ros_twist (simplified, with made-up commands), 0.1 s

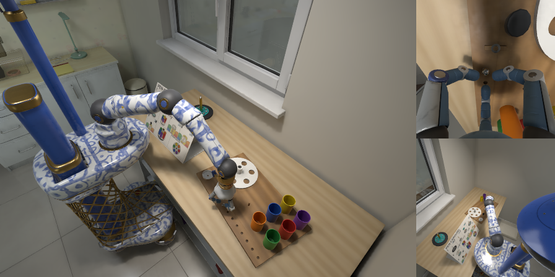R 305 -529 781, 1 0 -100, 78 -63 0, 26, tips 0 -21 133, 18 11 132, -18 11 132. Base. Camera -61 -869 1675, 45 55 -70, 78 -63 0

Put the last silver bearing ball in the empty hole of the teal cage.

twist: {linear: {x: -0.004, y: 0.003, z: -0.037}, angular: {x: 0.00, y: 0.00, z: 0.00}}
gripper: {position: 0.026}
thumb: {thumb_x: 0.000, thumb_y: 0.000, thumb_z: 0.000}
index: {index_x: 0.000, index_y: 0.000, index_z: 0.000}
middle: {middle_x: 0.000, middle_y: 0.000, middle_z: 0.000}
cmd_vel: {linear: {x: 0.000, y: 0.000}, angular: {z: 0.00}}
